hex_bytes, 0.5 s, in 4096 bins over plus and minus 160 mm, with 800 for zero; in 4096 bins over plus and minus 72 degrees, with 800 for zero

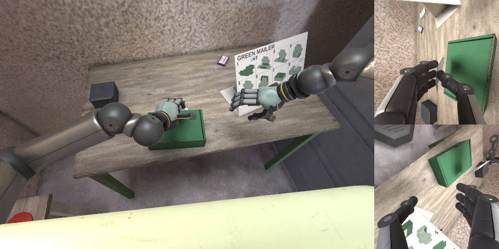R 208 522 381, -56 81 16, -78 -58 23, 80, tips 0 -49 145, 23 48 147, 0 48 147, -23 48 146. L -37 512 381, 25 62 75, 5 76 -65, 0, tips 0 9 145, 23 -6 146, 0 -6 147, -23 -6 146. Base. Head -6 58. Camera 1541, 0 85 52, 100 0 0

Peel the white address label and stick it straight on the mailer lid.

8008008008008008005D68008008008008008008008008008008008007889CA9B880C7E37FDFFF800800800800800800800800800800800800800800800800800
